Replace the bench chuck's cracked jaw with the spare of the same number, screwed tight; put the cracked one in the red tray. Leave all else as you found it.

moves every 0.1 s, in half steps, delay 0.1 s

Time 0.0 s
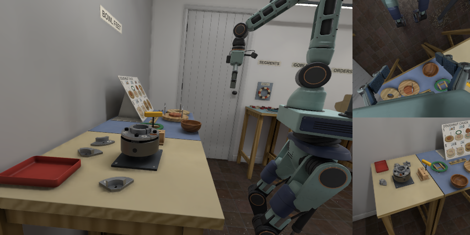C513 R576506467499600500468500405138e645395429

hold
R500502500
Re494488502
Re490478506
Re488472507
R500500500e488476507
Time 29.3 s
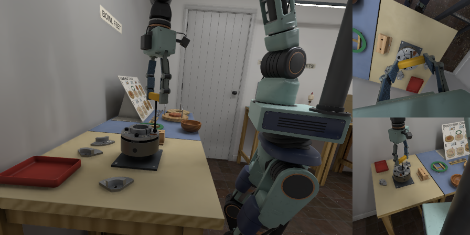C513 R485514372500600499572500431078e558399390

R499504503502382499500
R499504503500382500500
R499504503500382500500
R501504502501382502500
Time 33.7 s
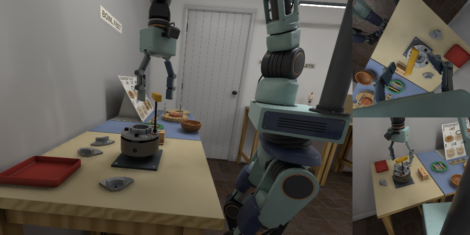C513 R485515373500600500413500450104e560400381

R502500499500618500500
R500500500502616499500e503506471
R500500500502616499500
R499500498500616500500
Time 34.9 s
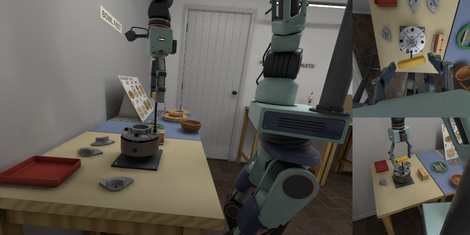C513 R485514373500600500473500596104e562403368

R500500500500500500460
R500500500500500500460
R500502500500500500460
R500500500500500500460
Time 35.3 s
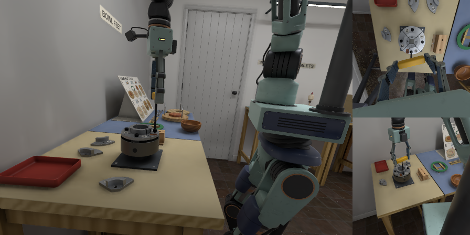C513 R485514373500600500474501596079e562403368

R500500500500500500490
R500500500500498500490
R500502500500480500490
R500502500500456500500
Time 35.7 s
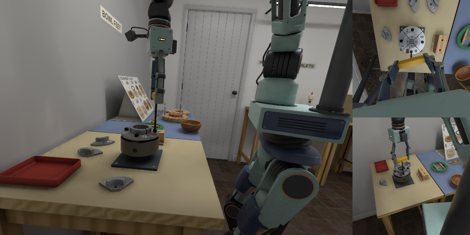C513 R485514373500600500468500595078e562403368

R500502500500428500500
R501502502500402500500
R501502502498388501500
R500502500498388501500
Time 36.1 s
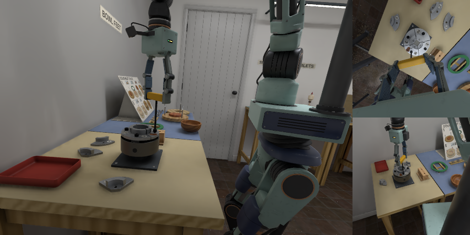C513 R485514373500600500415500553078e562401374

R500502500500388500500
R500502500499386498500
R500502500497386499500
R500502500497390499500
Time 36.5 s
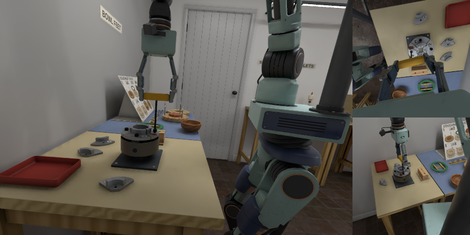C513 R485514373500600500404500471078e561400380

R502502499499388498500
R502502499499386498500
R502502499499384498500
R502504499499388498500
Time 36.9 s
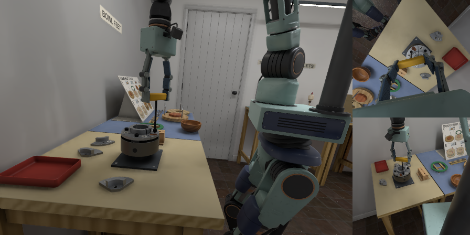C513 R485514373499600500459500409078e560399384

R502504499499390498500
R503504501499388496500e492502512
R501504502499386496500
R503504501501388497500
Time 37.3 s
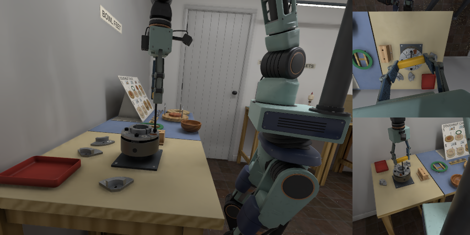C513 R485514373499600499541500409078e559399388

R503504501501386497500
R503504501501388497500
R501504502501388497500
R501504502501388497500
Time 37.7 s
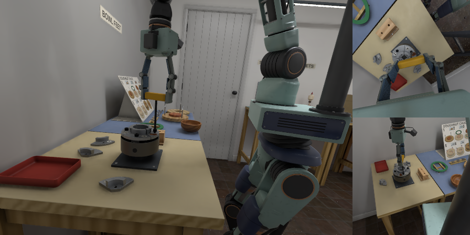C513 R485514372499600499598501482078e558398392

R501504504501388497500
R501504504502386499500
R501504504502388499500
R501504504502386499500e493502509
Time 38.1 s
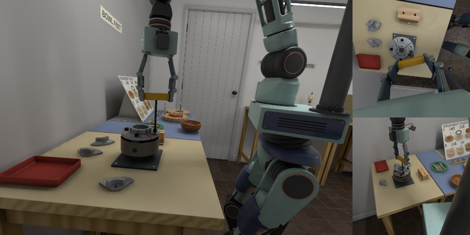C513 R485514372499600499584501554078e557399396

R500504504502386499500
R499504503502388499500
R499504503502388499500
R499504503500390500500
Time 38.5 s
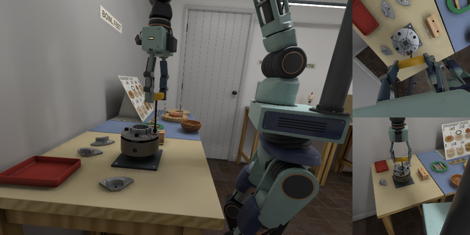C513 R485514372500600500514500599078e555399399

R499504503500412500500
R499506503500442500500e489506530
R501506502500460500500e481512555
R499504503500476500500e483512548
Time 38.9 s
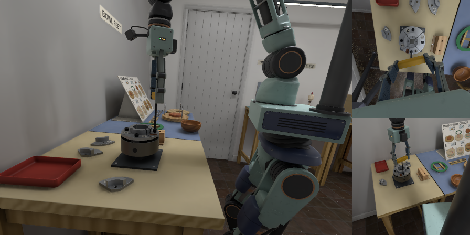C513 R485514372500600500464500593078e553400406

hold
hold
hold
R500504500500508500500
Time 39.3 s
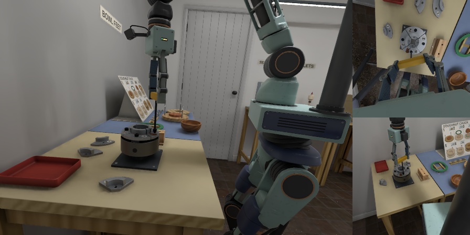C513 R485514372500600500460500592078e552401409

R498502501500514500500
R498496501500512500500
R500490500
R501480502
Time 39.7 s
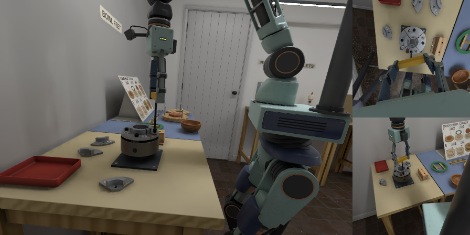C513 R485513373501600499466501594078e553401409

R499474507501502502500
R489474532500508500500
R479478560500516500500
R470494581500520500500
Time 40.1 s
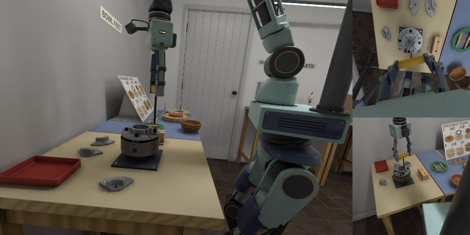C513 R483508379500600500472500596078e556399410

R470516587500522500500
R472538585502522499500e476520538
R473550578502520499500e469526545
R474558575501518502500e468530543
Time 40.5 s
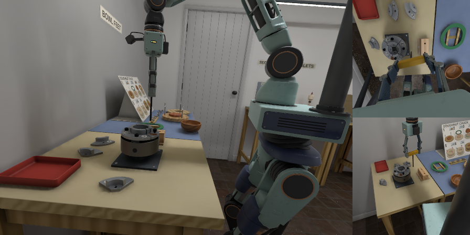C513 R476517400501600500490500599078e551404419

R476556568501516502500e471530546
R483544554501512502500e477528539
R487532538500510500500e484518524
R494516517
